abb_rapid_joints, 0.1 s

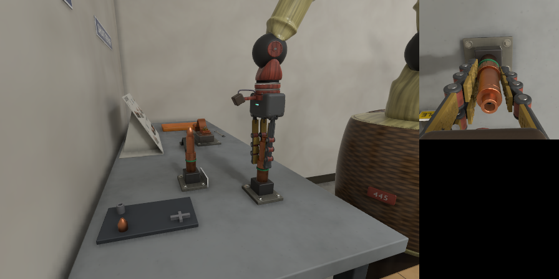R joints 27 9 39 106 1 27 166, 432 -205 111, 0 1 -100, 26 97 1, 30. Torso joints 328. Base. Camera 843 177 311, -51 -82 -26, -85 53 -1
MoveAbsJ [27.5,8.5,39.0,105.8,1.2,26.7,166.4], vmax, fine, tool0;
g_MoveTo 30.2;
Set_torso [328.1];
Set_base [0.0,0.0,0.0];

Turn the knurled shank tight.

MoveAbsJ [27.5,8.7,39.0,105.7,1.2,26.7,166.3], vmax, fine, tool0;
g_MoveTo 41.4;
